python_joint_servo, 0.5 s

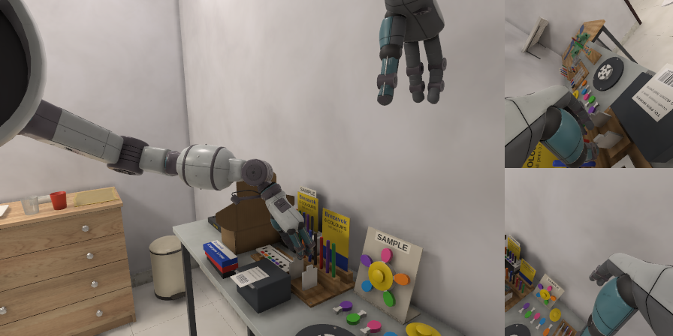R joints 2 120 12 117 93 -48 41, 601 -415 546, 0 0 -100, 100 0 0, 119, tips 21 -14 152, 30 130 154, 6 130 155. L joints 70 26 -78 87 78 -47 -55, 691 -94 117, 34 -6 -94, 19 98 1, 26, tips 21 -35 153, 30 -81 155, 6 -81 155. Torso joints 552. Base. Camera 77 -639 542, 63 75 -21, 76 -65 -4
right.servo_j([0.031, 2.086, 0.209, 2.042, 1.628, -0.836, 0.714])
right.gripper.move(0.119)
right.move_thumb(0.021, -0.014, 0.152)
right.move_index(0.030, 0.130, 0.154)
right.move_middle(0.006, 0.130, 0.155)
left.servo_j([1.215, 0.451, -1.364, 1.515, 1.355, -0.825, -0.960])
left.gripper.move(0.026)
left.move_thumb(0.021, -0.035, 0.153)
left.move_index(0.030, -0.081, 0.155)
left.move_middle(0.006, -0.081, 0.155)
torso.move(0.552)
base.move(0.000, 0.000, 0.000)

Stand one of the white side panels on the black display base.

right.servo_j([0.036, 2.085, 0.208, 2.043, 1.628, -0.837, 0.714])
left.servo_j([1.181, 0.436, -1.385, 1.470, 1.350, -0.777, -1.000])
left.move_thumb(0.022, -0.035, 0.153)
